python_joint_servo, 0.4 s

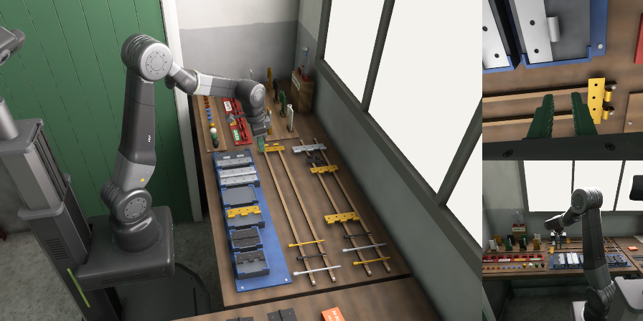R joints -32 28 88 -6 56 -144, 524 188 68, 17 0 -99, 2 100 0, 21. Torso joints 359. Base. Camera 279 -835 881, 13 76 -64, 98 -18 -2
arm.servo_j([-0.555, 0.485, 1.541, -0.110, 0.974, -2.507])
arm.gripper.move(0.021)
torso.move(0.359)
base.move(0.000, 0.000, 0.000)

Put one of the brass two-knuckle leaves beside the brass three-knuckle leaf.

arm.servo_j([-0.619, 0.625, 1.361, -0.220, 0.933, -2.361])
